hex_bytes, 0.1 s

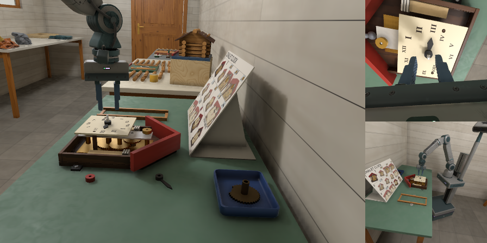R -193 229 724, 0 100 1, -97 0 -26, 32. Base. Camera 1186, 2 35 94, 100 -5 0

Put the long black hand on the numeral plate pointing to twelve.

8E87667FC7EE80D7CEB47800800800
